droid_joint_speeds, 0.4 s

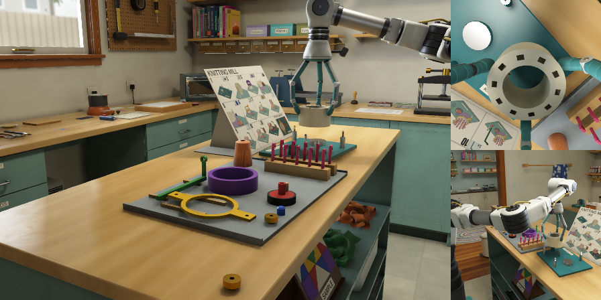R joints 111 73 -89 85 -87 106 101, 519 -456 145, 0 0 -100, -3 100 0, 88, tips 0 -50 199, 44 26 199, -43 25 199. Torso joints 275. Camera 278 780 311, 39 -89 -23, -92 -39 -1

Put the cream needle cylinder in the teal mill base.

[-0.10, 0.09, -0.14, -0.41, -0.09, -0.23, -0.50, 0.58, 0.000, 0.000, 0.000, 0.000, 0.000, 0.000, 0.000, 0.000, 0.000, 0.004]
